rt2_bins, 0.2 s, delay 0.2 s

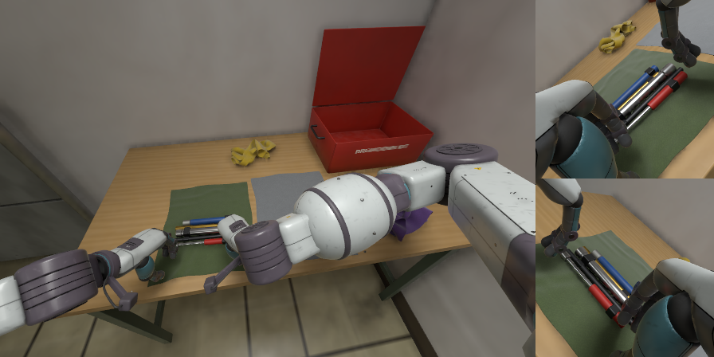R 485 14 874, 7 2 -100, 96 28 7, 35, tips 21 31 153, 30 85 154, 6 86 154. L 493 207 862, 5 -2 -100, -92 39 -6, 34, tips 22 -31 153, 29 -85 155, 6 -85 154. Base. Head -12 45. Camera 206 -17 1420, 69 -15 -71, -21 -98 0

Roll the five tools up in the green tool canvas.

0 126 132 124 130 128 128 180 128 128 128 128 128 128 128 128 128 127 126 125 128 128 128 182 128 128 128 128 128 128 128 128 128 128 128 128 128 128
